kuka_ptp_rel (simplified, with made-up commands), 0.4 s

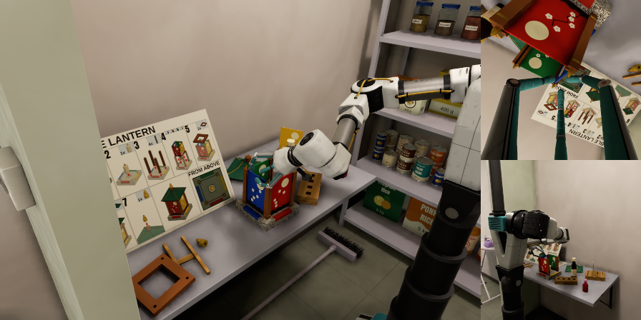R joints 75 -15 -108 93 30 -100 27, 526 276 194, 76 -4 -65, 6 100 1, 27, tips 0 -20 199, 17 10 199, -17 10 199. Torso joints 521. Base. Camera -150 968 808, 64 -58 -50, -67 -74 1

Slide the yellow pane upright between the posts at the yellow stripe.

PTP_REL {A1 2.96, A2 0.11, A3 3.83, A4 2.62, A5 2.68, A6 -2.97, A7 -1.44}
GRIP(27.5)
SET_torso({t1 0.9})
